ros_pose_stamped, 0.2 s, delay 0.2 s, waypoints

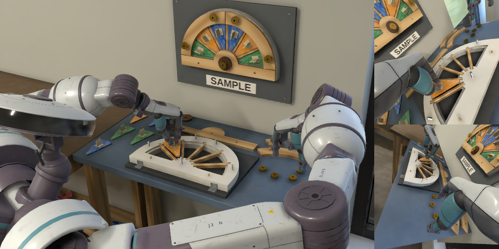R 845 -89 950, 0 1 -100, 5 100 1, 60, tips 21 3 154, 21 113 155, 9 54 93. L 691 291 909, 12 -4 -99, -97 19 -13, 0, tips 21 -50 153, 25 -66 155, 9 -55 79. Camera -110 -924 1755, 51 72 -48, 80 -60 -5
right_pose: {position: {x: 0.8455, y: -0.0892, z: 0.9504}, orientation: {x: 0.027, y: 1.000, z: 0.004, w: 0.001}}
right_gripper: {position: 0.0601}
right_thumb: {thumb_x: 0.0211, thumb_y: 0.0031, thumb_z: 0.1537}
right_index: {index_x: 0.0211, index_y: 0.1128, index_z: 0.1550}
right_middle: {middle_x: 0.0085, middle_y: 0.0544, middle_z: 0.0928}
left_pose: {position: {x: 0.6910, y: 0.2906, z: 0.9093}, orientation: {x: -0.636, y: 0.769, z: -0.052, w: 0.035}}
left_gripper: {position: 0.0000}
left_thumb: {thumb_x: 0.0212, thumb_y: -0.0499, thumb_z: 0.1530}
left_index: {index_x: 0.0248, index_y: -0.0663, index_z: 0.1549}
left_middle: {middle_x: 0.0089, middle_y: -0.0554, middle_z: 0.0787}

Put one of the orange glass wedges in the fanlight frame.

right_pose: {position: {x: 0.8457, y: -0.0892, z: 0.9502}, orientation: {x: 0.024, y: 1.000, z: 0.005, w: 0.001}}
right_gripper: {position: 0.0594}
right_thumb: {thumb_x: 0.0211, thumb_y: 0.0032, thumb_z: 0.1537}
right_index: {index_x: 0.0211, index_y: 0.1130, index_z: 0.1550}
right_middle: {middle_x: 0.0085, middle_y: 0.0548, middle_z: 0.0930}
left_pose: {position: {x: 0.6911, y: 0.2914, z: 0.9032}, orientation: {x: -0.636, y: 0.769, z: -0.052, w: 0.035}}
left_thumb: {thumb_x: 0.0223, thumb_y: -0.0628, thumb_z: 0.1480}
left_index: {index_x: 0.0267, index_y: -0.0529, index_z: 0.1499}
left_middle: {middle_x: 0.0089, middle_y: -0.0554, middle_z: 0.0785}
